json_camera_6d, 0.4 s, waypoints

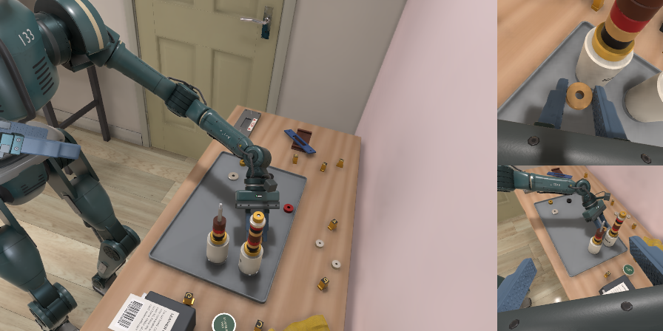R -296 -36 495, 59 12 80, 76 26 -60, 110. L 21 186 852, -1 100 -9, -99 -2 -14, 29. Base. Camera 758, 10 -75 -66
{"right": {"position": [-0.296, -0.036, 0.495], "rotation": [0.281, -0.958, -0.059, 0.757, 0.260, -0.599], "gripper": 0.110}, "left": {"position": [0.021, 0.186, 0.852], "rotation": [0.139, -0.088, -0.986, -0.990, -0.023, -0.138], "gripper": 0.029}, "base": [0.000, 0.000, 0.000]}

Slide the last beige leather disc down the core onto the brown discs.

{"right": {"position": [-0.296, -0.036, 0.495], "rotation": [0.281, -0.958, -0.059, 0.757, 0.259, -0.600], "gripper": 0.110}, "left": {"position": [-0.026, 0.055, 0.798], "rotation": [0.260, -0.094, -0.961, -0.958, 0.096, -0.269], "gripper": 0.023}, "base": [0.000, 0.000, 0.000]}
